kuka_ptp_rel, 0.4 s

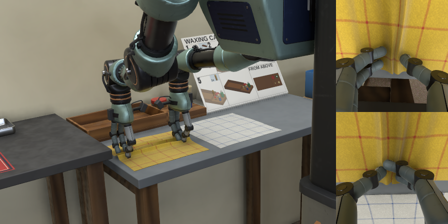R joints 44 -14 36 -10 -80 10, 609 -94 16, 1 0 -100, 100 2 1, 4, tips 0 -17 144, 12 -5 144, -12 12 145. L joints 42 -14 40 -11 -82 11, 608 101 18, 2 0 -100, -100 -1 -2, 22, tips 0 21 146, 12 -16 147, -12 -21 148. Torso joints 787. Base. Camera -564 631 510, 83 -48 -29, -52 -85 -5

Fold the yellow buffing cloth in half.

R: PTP_REL {A1 -0.04, A2 0.00, A3 0.07, A4 -0.01, A5 -0.03, A6 -0.01}
R: GRIP(0.0)
L: PTP_REL {A1 -0.03, A2 -0.01, A3 0.06, A4 -0.01, A5 -0.02, A6 0.00}
L: GRIP(16.1)
L: SET_thumb({thumb_x 0.0, thumb_y 1.7, thumb_z 0.2})
L: SET_index({index_x 0.0, index_y 6.8, index_z 0.0})
L: SET_middle({middle_x 0.0, middle_y -2.7, middle_z -0.5})
